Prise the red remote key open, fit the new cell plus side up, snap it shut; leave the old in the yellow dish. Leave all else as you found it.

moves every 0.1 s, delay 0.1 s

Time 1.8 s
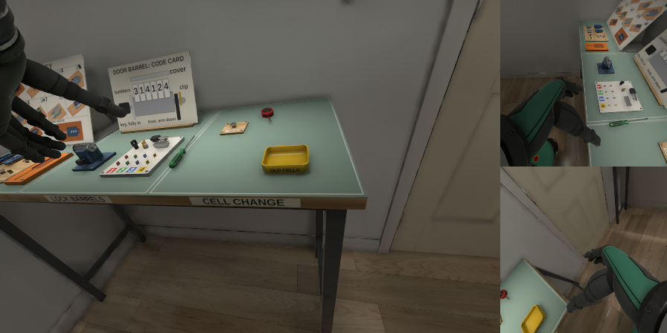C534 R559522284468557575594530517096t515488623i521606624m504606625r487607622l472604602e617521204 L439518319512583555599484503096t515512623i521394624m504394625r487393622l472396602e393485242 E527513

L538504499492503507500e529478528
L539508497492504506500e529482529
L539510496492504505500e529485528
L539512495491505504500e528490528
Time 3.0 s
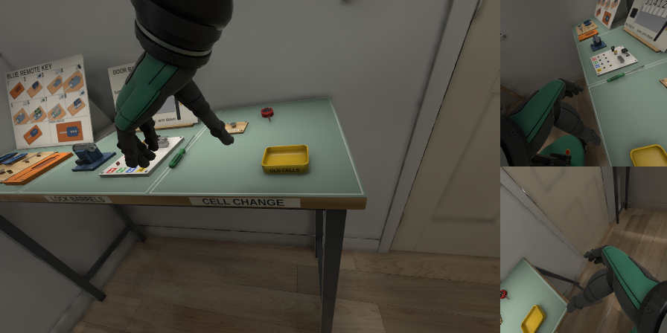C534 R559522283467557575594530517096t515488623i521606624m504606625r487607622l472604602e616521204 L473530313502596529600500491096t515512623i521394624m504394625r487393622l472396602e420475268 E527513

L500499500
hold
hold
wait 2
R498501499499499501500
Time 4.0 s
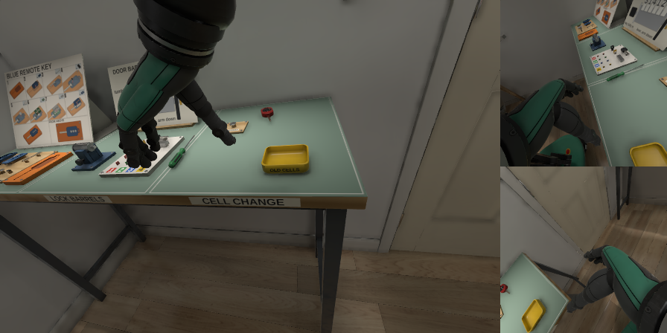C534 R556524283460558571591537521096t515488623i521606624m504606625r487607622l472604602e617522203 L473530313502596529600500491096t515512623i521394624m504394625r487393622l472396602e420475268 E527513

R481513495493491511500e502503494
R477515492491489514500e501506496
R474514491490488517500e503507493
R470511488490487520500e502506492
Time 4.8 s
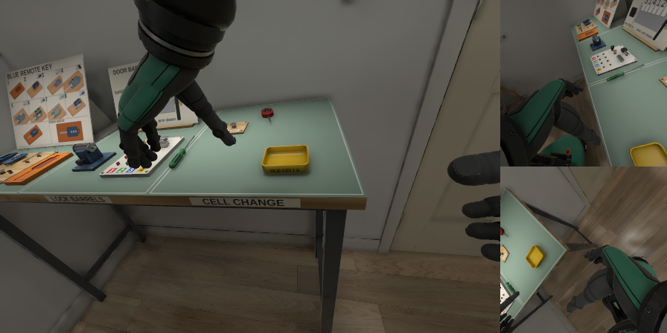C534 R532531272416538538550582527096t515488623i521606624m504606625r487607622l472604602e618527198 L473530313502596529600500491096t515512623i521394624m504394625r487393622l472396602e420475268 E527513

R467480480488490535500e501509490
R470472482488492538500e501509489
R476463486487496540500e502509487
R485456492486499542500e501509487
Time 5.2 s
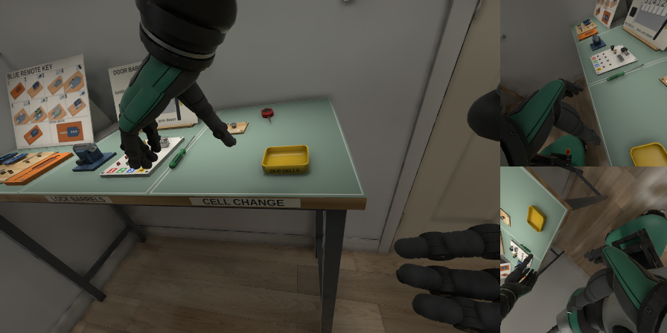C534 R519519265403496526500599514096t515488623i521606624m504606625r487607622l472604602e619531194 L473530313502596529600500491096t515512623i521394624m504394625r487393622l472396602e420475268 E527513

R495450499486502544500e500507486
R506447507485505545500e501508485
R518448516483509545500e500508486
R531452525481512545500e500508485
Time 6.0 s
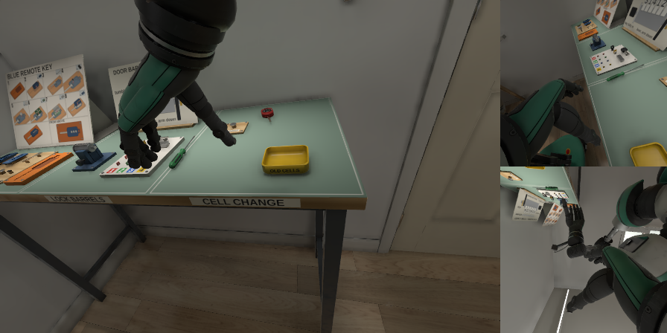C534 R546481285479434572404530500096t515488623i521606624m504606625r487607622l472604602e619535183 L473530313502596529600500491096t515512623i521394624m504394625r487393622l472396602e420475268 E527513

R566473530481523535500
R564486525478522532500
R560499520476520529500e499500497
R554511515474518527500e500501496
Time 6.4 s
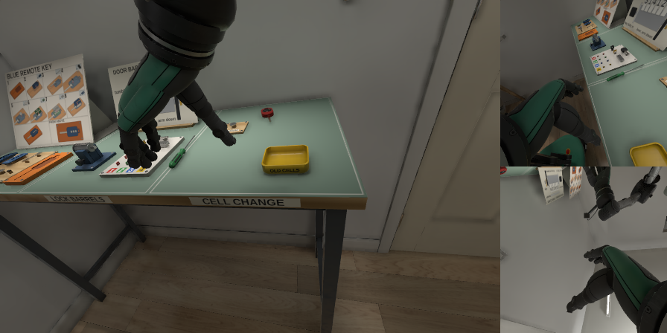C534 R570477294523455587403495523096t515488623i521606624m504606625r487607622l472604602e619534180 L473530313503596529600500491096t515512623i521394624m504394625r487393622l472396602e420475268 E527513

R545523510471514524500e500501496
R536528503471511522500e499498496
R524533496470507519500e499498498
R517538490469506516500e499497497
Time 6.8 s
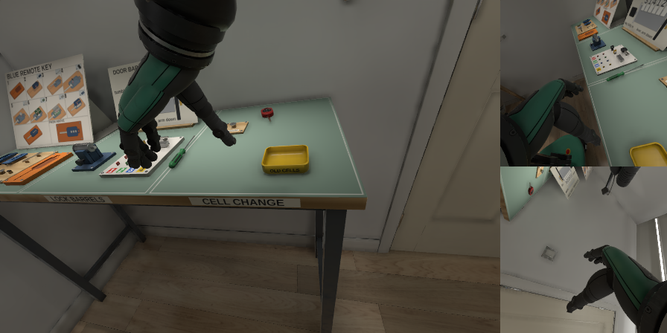C534 R587492296544509589413480545096t515488623i521606624m504606625r487607622l472604602e619534179 L473530313502596529600500491096t515512623i521394624m504394625r487393622l472396602e420475268 E527513

R513542484468504514500e499498494
R508543478468502512500
R502542474469499511500
R497541472470497511500
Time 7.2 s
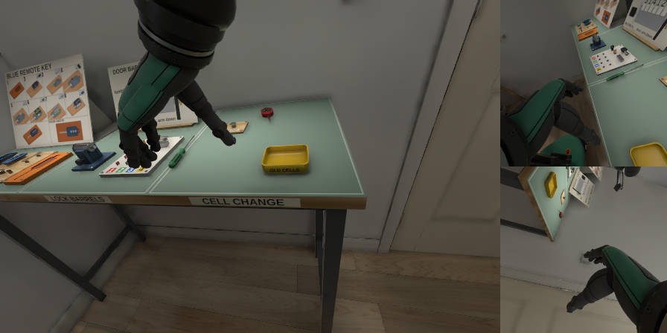C534 R589509288542547577417487553096t515488623i521606624m504606625r487607622l472604602e618533176 L473530313502596529600500491096t515512623i521394624m504394625r487393622l472396602e420475268 E527513

R494538470471496510500
R492533469474495509500
R491526470477494508500
R492520471480494507500
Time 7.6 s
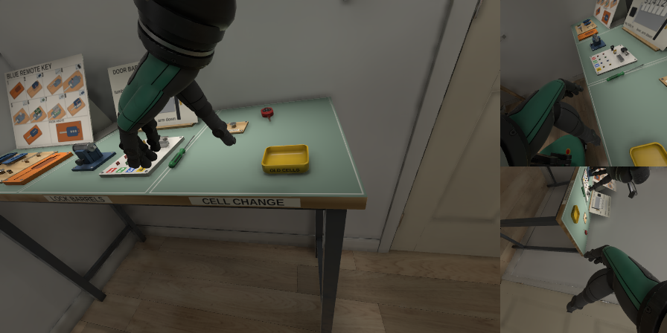C534 R586523275530576557414495551096t515488623i521606624m504606625r487607622l472604602e617533173 L473530313502596529600500491096t515512623i521394624m504394625r487393622l472396602e420475268 E527513

R492515474483495506500
R493511478486495505500
R494508482489496504500
R496505486492497503500
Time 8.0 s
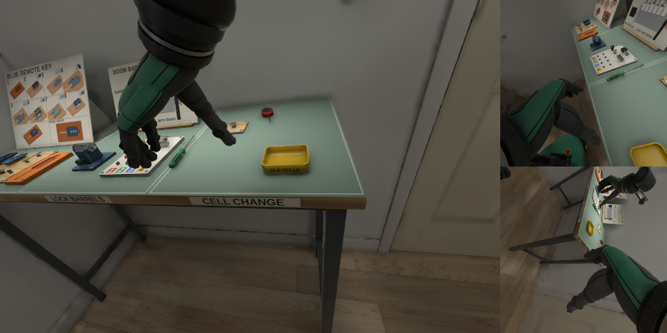C534 R583529265520588542411499545096t515488623i521606624m504606625r487607622l472604602e617533172 L473530313502596529600500491096t515512623i521394624m504394625r487393622l472396602e420475268 E527513

R498503491494498501500
R499501496
hold
hold
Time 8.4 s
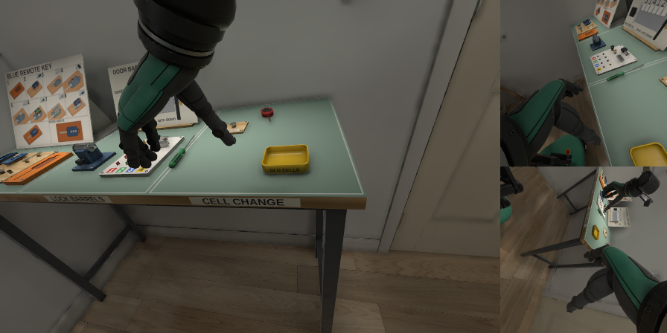C534 R582530262519591538410500544096t515488623i521606624m504606625r487607622l472604602e617533172 L473530313502596529600500491096t515512623i521394624m504394625r487393622l472396602e420475268 E527513

hold
R500496499 L500496499e500495497
R499488498501500500500e500495502 L499488498e500487494
R498478497e499489504 L499478497501500499500e499478493
R498472497501500500500e499486509 L498471497e498474496
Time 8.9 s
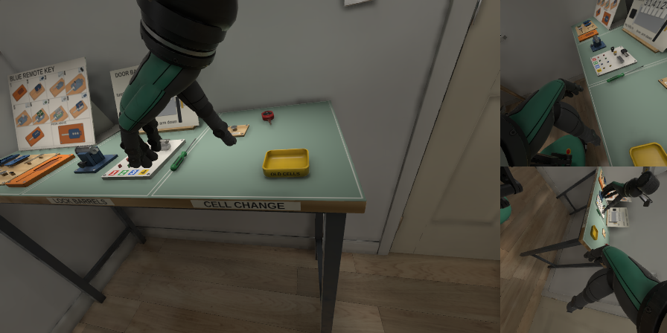C533 R583530263519590539410500544096t515488623i521606624m504606625r487607622l472604602e618535175 L474530314503595530600500491096t515512623i521394624m504394625r487393622l472396602e421475268 E527513

R499469499e499484511 L499470498e498473498
R500474500e498485509 L500475500e500475500
R501480501e497484505 L501480501e501477501
R501483501e496485503 L501482501e501478502
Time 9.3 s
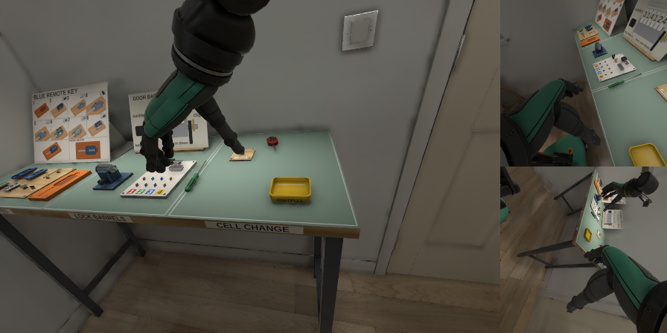C529 R586533269519590539411500545096t515488623i521606624m504606625r487607622l472604602e619543183 L478533321504595530599499490096t515512623i521394624m504394625r487393622l472396602e424479275 E527513

R500481501e496486506 L500481501e501478502
R500483501499500500500e495487506 L500484501e501478503
R501491502e495491503 L500492502499500501500e503481504
R501499502e497499503 L501499502e503491504
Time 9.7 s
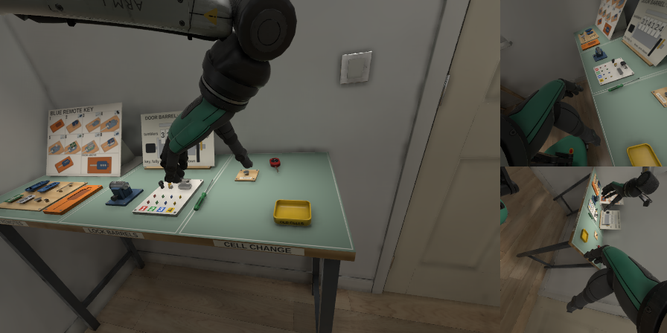C526 R589539274520590538411500545096t515488623i521606624m504606625r487607622l472604602e620550190 L482539327504595530599500489096t515512623i521394624m504394625r487393622l472396602e428483282 E527513

hold
hold
R500498501500500500500
hold
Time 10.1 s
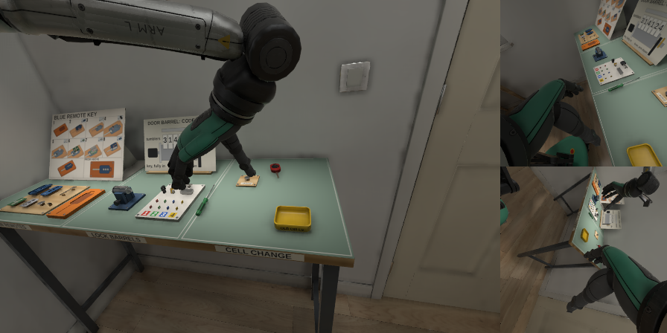C526 R589541275519591538411500545096t515488623i521606624m504606625r487607622l472604602e620552191 L482540328503596529599500489096t515512623i521394624m504394625r487393622l472396602e428483283 E527513

hold
Li499500500m500505500r500501500
Li497500500m500529496r500518501l500505503
Li495500500m501554477r501547490l503533506
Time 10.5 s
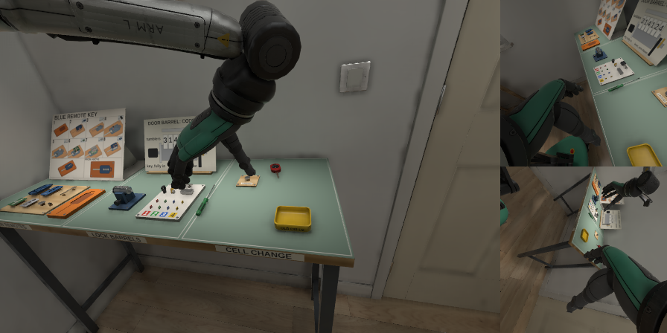C526 R589541275519591538411500545096t515488623i521606624m504606625r487607622l472604602e620552191 L482540328503596529599500489096t515512623i520394624m504402625r487397622l472396603e428483283 E527513

R500499499 Li495500500m502554460r502563461l507560489
Lm502533454r502546449l507559461
Lm501512470r502520456l502532454
Lm500501488l501507467
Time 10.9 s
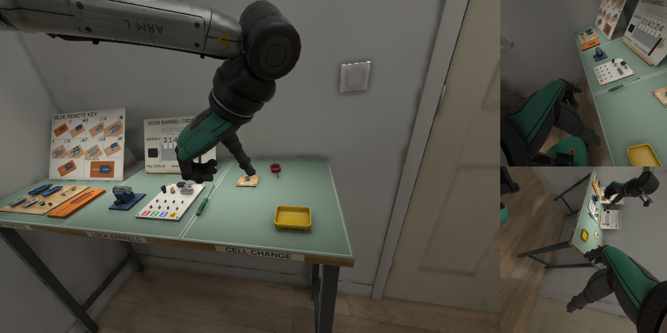C526 R589540275519591538411500545096t515488623i521606624m504606625r487607622l472604602e620552191 L482540328503596529599500489072t515512623i515395624m506456578r490459574l478463573e428483283 E527513

Lm500501496l501499490
Lr500501497l501500496
hold
Ri499500500m500487500r500495501 Lr500500499
Ri496500500m500461491r500472499l501485506
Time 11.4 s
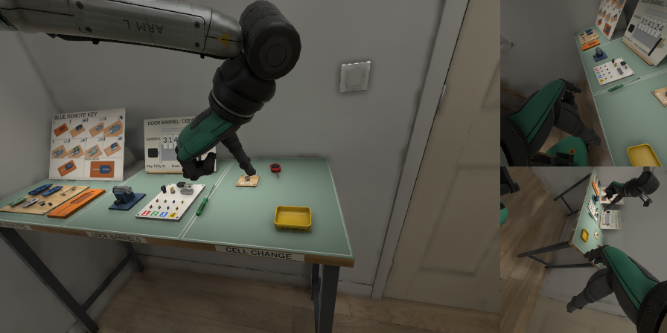C526 R589540275519591538411500545096t515488623i521606624m504600625r488604622l472604602e620552191 L482540328503596529599500489072t515512623i515395624m506457574r490460566l479461560e428483283 E527513

Ri495500500m501443468r501440477l505454502
Ri495500500m502452453r502440452l507436478
Rm502475459r504464447l506451454
Rr503491465l504478458
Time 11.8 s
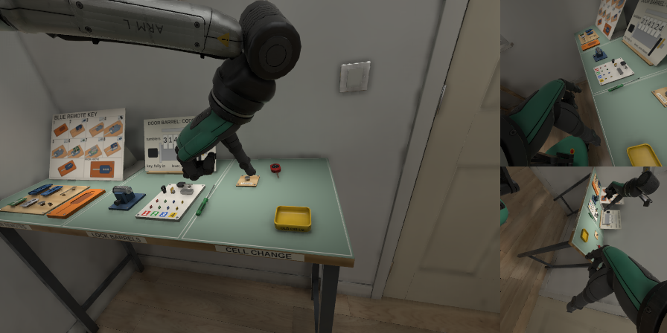C526 R589540275519591538411500545072t515488623i515605624m506545582r490540580l478540585e620552191 L482540328503596529599500489072t515512623i515395624m506457574r490460566l479461560e428483283 E527513

Rm501499492r500500487l501498479
Rl500502494
Rm500500499r500500499l500501497
Rr500500499l500501497 B503495500
B510485499
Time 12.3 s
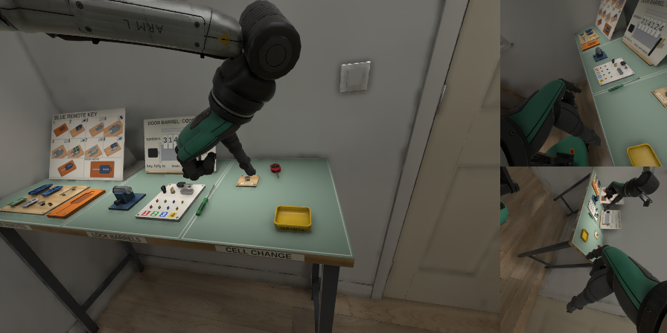C526 R589540275519591538411500545072t515488623i515605624m506544574r490540567l478539562e620552191 L482540328503596529599500489072t515512623i515395624m506457574r490460566l479461560e429483283 E527513

B518472497
Rl501500499 B525460496
B531451495
B534446495
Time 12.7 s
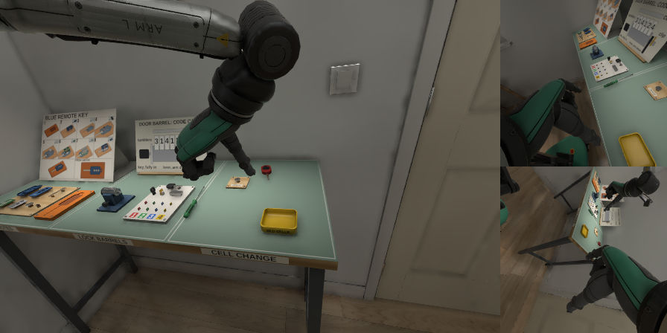C526 R589540275520591538411501545072t515488623i515605624m506544574r490540566l479539560e624552191 L482540328503596529599500489072t515512623i515395624m506457574r490460566l479461560e432483284 E527513

B535446495
B533449496
B529455496
B523464496
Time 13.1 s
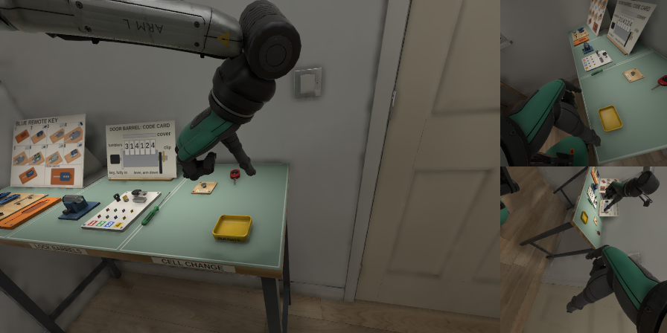C526 R589541275519591538411500545072t515488623i515605624m506544574r490540566l479539560e619552191 L482540328503596529599501489072t515512623i515395624m506457574r490460566l479461560e428483283 E527513

B516475497
B508488499
hold
hold
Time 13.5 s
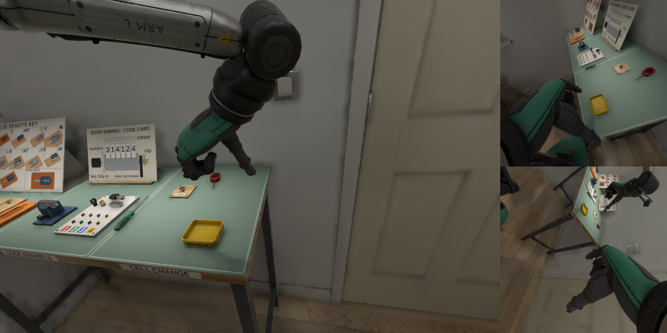C526 R589541275519591538411500545072t515488623i515605624m506544574r490540566l479539560e618552191 L482540328502596529599501489072t515512623i515395624m506457574r490460566l479461560e427483283 E527513

hold
R501500500
hold
L501500500
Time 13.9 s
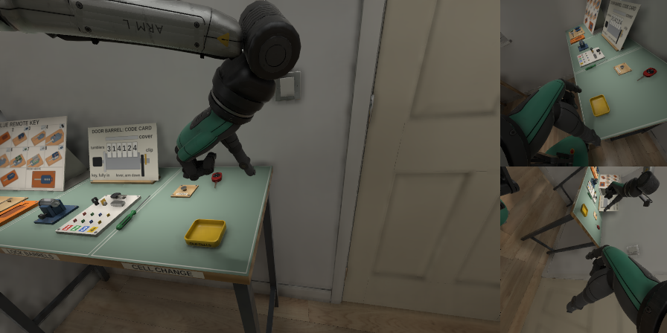C526 R589540275519591538411500545072t515488623i515605624m506544574r490540566l479539560e620552191 L482540328503596529599500489072t515512623i515395624m506457574r490460566l479461560e428483283 E527513

hold
hold
hold
hold
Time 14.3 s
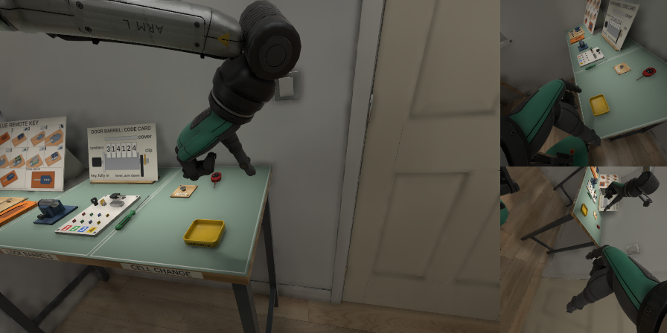C526 R589540275519591538411500545072t515488623i515605624m506544574r490540566l479539560e620552191 L482540328503596529599500489072t515512623i515395624m506457574r490460566l479461560e429483283 E527513

hold
hold
L492501502t500498501i500508502
L484504506t500493502i500513502
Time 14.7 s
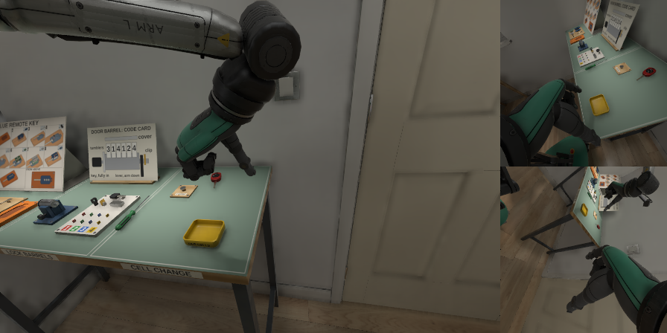C526 R589540275519591538411500545072t515488623i515605624m506544574r490540566l479539560e620552191 L482540328503596529599500489072t515512623i515395624m506457574r490460566l479461560e428483283 E527513

L475506509t500488501i500516497
L469508511t500487501i500512494
L462509514t500490500i500511487
L458511516i501511485
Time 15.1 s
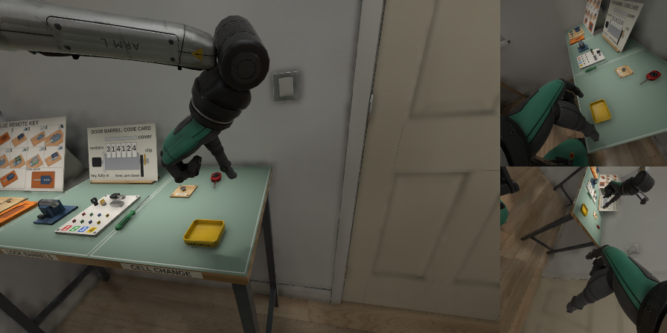C526 R589540275519591538411500545072t515488623i515605624m506544574r490540566l479539560e620552191 L471543332503596529599500489049t515499626i515413621m506457574r490460566l479461560e417488283 E527513

L455512516t500498497i501511489e468515491
L455512517t500495492i501510494e472509484
L454511517t501489485i501505499e475508482
L454511517t501489484i501505500e478508482
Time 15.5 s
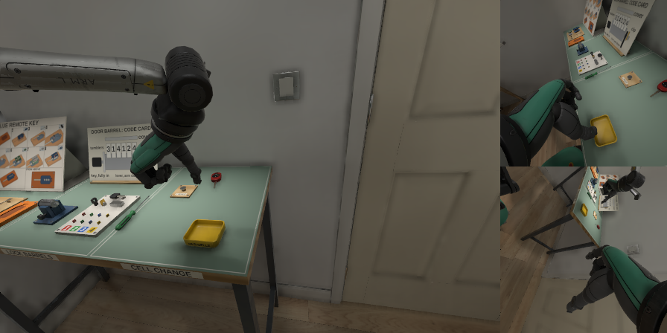C526 R589540275519591538411500545072t515488623i515605624m506544574r490540566l479539560e620552191 L451549340504596529599499489033t516491618i517428608m506457574r490460566l479461560e405493278 E527513

L454512517t500490488e479508482
L453512517t501491495i500502500e479511485
L453511517t500497500i500503499l500500499e479516488
L453511517t500493498i501509496m500500498r500500498l500500498
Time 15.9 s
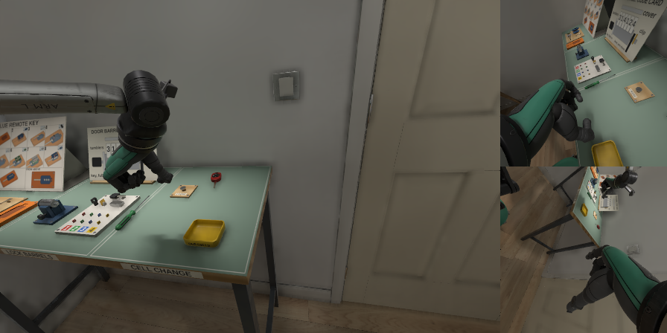C526 R589541275519591538411500545072t515488623i515605624m506544574r490540566l479539560e620552191 L435553346504596529599499489021t516480607i517430608m506457574r490460566l479461560e396498271 E527513

L453512517t500498499i500499500m500499500r499500500l500500499
L454512517t501497499i500497501m500500501
L456517516i499495502r500500501l500500501
L459523514
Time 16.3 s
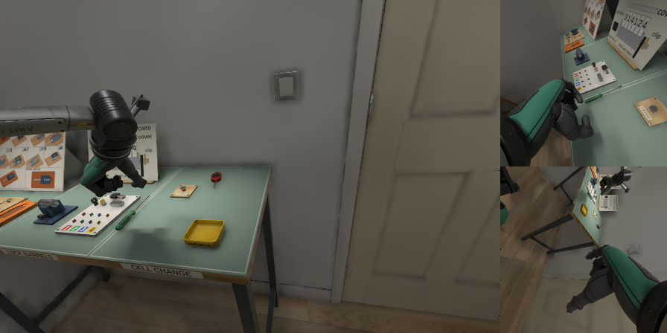C526 R589540275519591538411500545072t515488623i515605624m506544574r490540566l479539560e620552191 L417558352504596529599499489017t517476606i517431607m506456574r490460566l478461559e390504267 E527513

L466531512
L474537509
L482538506
L488534504
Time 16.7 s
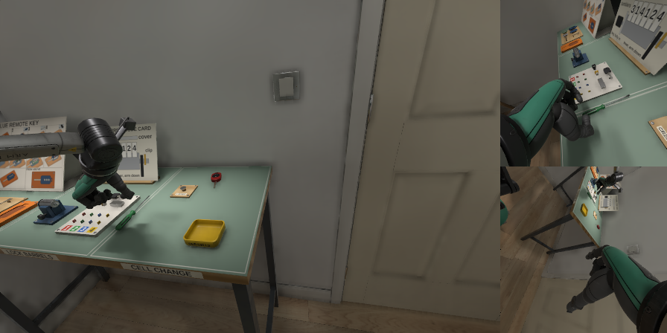C526 R589540275519591538411500545072t515488623i515605624m506544574r490540566l479539560e620552191 L405572357504596529599499489017t517476606i517431608m506457575r490460566l478461560e388508268 E527513

L492526503
L494519501
L496510500
hold
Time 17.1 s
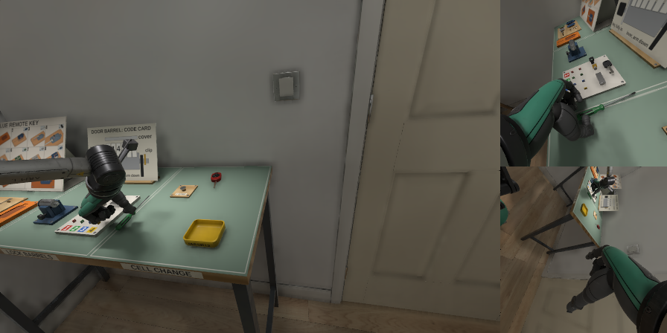C526 R589540275519591538411500545072t515488623i515605624m506544574r490540566l479539560e620552191 L402582358504596529599500489017t517476606i517431608m506457575r490460566l478461560e388510269 E527513

hold
L500499500
hold
hold
hold
hold
hold
hold
L500500500
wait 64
L500507500500501500500
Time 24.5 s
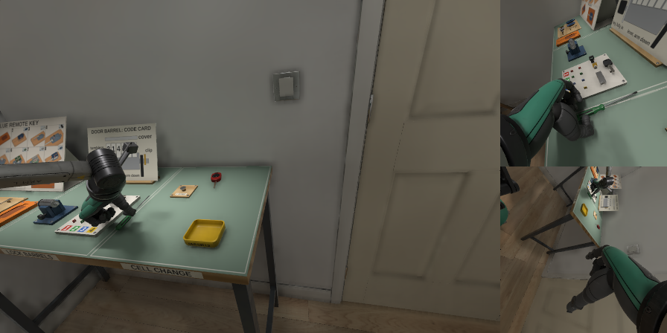C526 R589540275519591538411500545072t515488623i515605624m506544574r490540566l479539560e620552191 L402582358503596529599500489017t517476606i517431608m506457575r490460566l478461560e388510270 E527513

L499514500
L499519500
L499518500500501500500
L500515500
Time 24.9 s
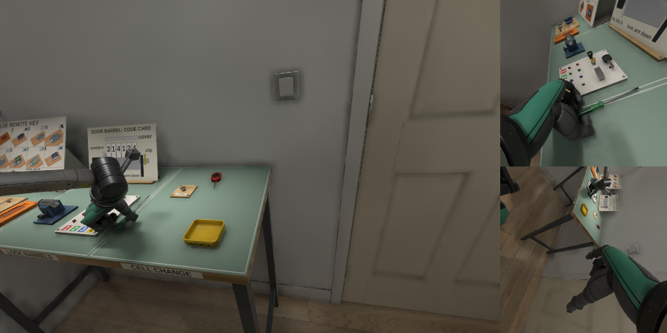C526 R589540275519591538411500545072t515488623i515605624m506544574r490540566l479539560e620552191 L401588358504596529599500488017t517476606i517431608m506457575r490460566l478461560e387512271 E527513

L501511499
L500511499
hold
L500510500
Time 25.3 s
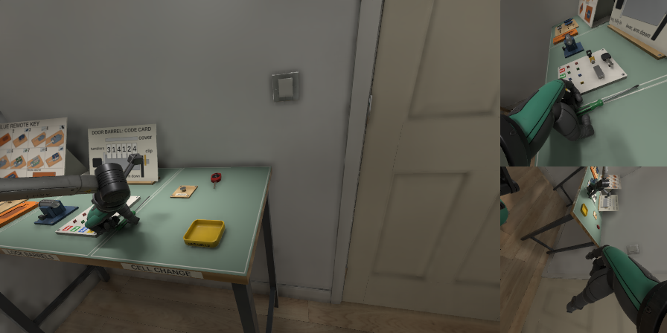C526 R589541275519591538411500545072t515488623i515605624m506544574r490540566l479539560e620552191 L401589359502595530599502487017t517476606i517430607m506457575r490460566l478461560e387512272 E527513

hold
Li499501502
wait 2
Li499501502
Lt500498500i500502501
L500504500t500495500i500504500
L500499500i500505500
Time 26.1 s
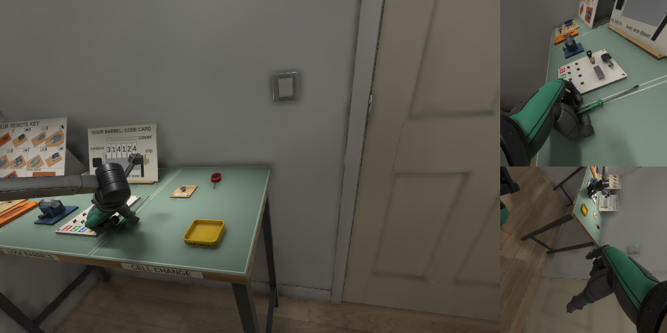C526 R589540275519591538411500545072t515488623i515605624m506544574r490540566l479539560e620552191 L401589359502595530599502487014t517473606i517431608m506457575r490460566l478461560e387512272 E527513

L500498500i500505500
L501498500t500498500i500505500
Li501505500
Lt500499500i501505500
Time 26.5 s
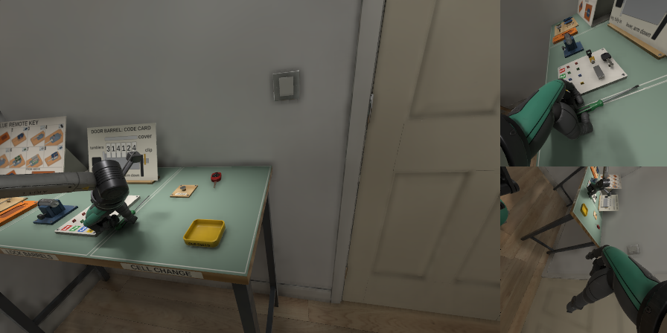C526 R589540275519591538411500545072t515488623i515605624m506544574r490540566l479539560e620552191 L401588358504596529599500487009t517470606i518437608m506457575r490460566l478461560e387511271 E527513

Lt500498500i501505500
Lt500497500i500505500
Lt500496500i500505500
Li500505500
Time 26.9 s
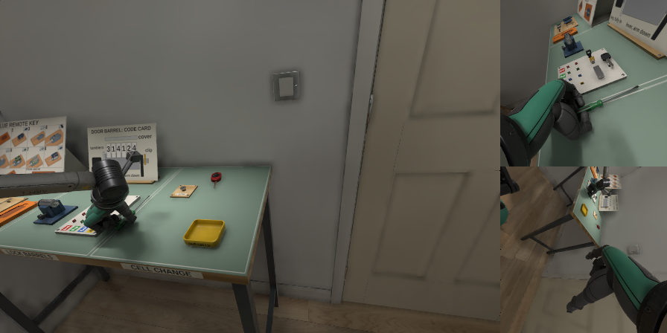C526 R589540275519591538411500545072t515488623i515605624m506544574r490540566l479539560e620552191 L402588358504596529599500487004t517468607i518441609m506457575r490460566l478461560e387511271 E527513

Lt501495497i501506496m500500499r500500499l501500499
Lt502488493i503512492m500500497r500500497l501500497
Lt502481488i504518487
Li503516489m500500497r500500497
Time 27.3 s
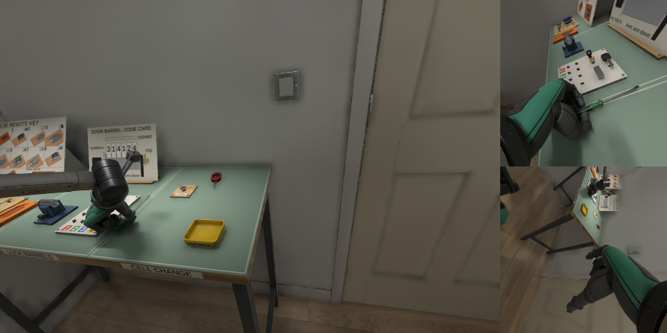C526 R589540275519591538411500545072t515488623i515605624m506544574r490540566l479539560e620552191 L402587359504595530599500487001t518467607i521446605m506457572r490460564l479461557e387511271 E527513

Lt502479487i501516491m500500497r500500497l501499497
Lt502486492i501508498m500500497l501501497
Ll501501498
hold
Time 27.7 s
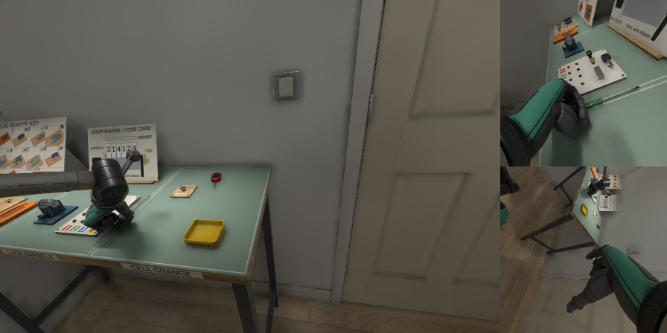C526 R589540275519591538411500545072t515488623i515605624m506544574r490540566l479539560e620552191 L402587358504595529599500487000t518460604i520450604m506457569r490460561l480462554e387511271 E527513

Lt502488492
Li502508495
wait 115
L499502500t501491495i501505497m500500503r500500502l500500501
L500498499499500500500t500509503i498487504m500500502r500501503l499499504
L502494499t500511503i498484504m500500502r500500502
L502494500t500512503m500500502r500500502l500499503
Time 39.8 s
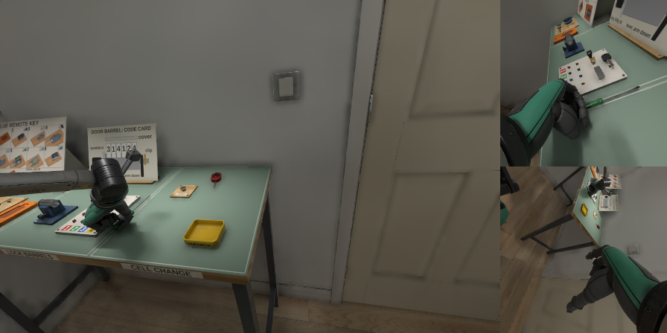C526 R589540275519591538411500545072t515488623i515605624m506544574r490540566l479539560e620552191 L402586358504596528599500487001t518465605i519442607m506457571r490461563l479461558e388511271 E527513

Li499492501r500500502
Lm500500503l500500501
Lr500499501l500500501
Lt500499500i500501500r500499501
Lt500499500
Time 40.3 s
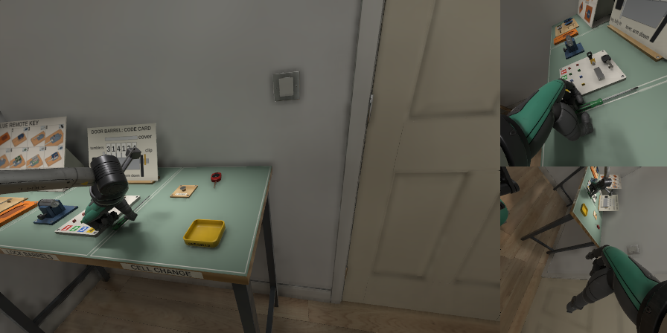C526 R589540275519591538411500545072t515488623i515605624m506544574r490540566l479539560e620552191 L402586358504596529599500487011t518472607i518434608m506457574r491460566l479461559e388511271 E527513

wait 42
L497500500
L495501501
L495503501
L498505500
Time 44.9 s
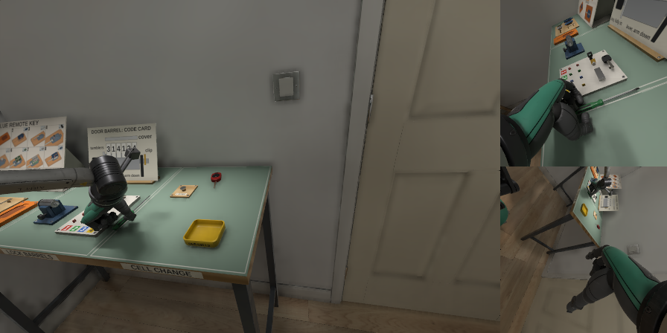C526 R589540275519591538411500545072t515488623i515605624m506544574r490540566l479539560e620552191 L401586358504596529599500487010t518471607i518435608m506457574r491460566l479461559e387511270 E527513

L501505499
L504503499
L505501499
L506501499
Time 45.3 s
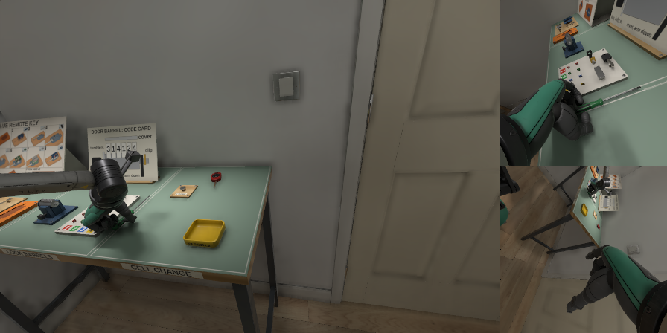C526 R589540275519591538411500545072t515488623i515605624m506544574r490540566l479539560e620552191 L401588358504596529599500487010t518471607i518435608m506457574r491460566l479461559e387511271 E527513

L506500499
L506500499
L504500499
hold
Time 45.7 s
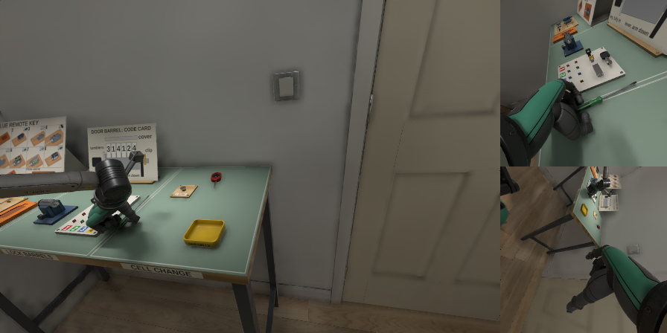C526 R589540275519591538411500545072t515488623i515605624m506544574r490540566l479539560e620552191 L404588358504596529599500487010t518471607i518435608m506457574r491460566l479461559e387512272 E527513

hold
hold
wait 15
L498501501500497500500
L496503502500494500500
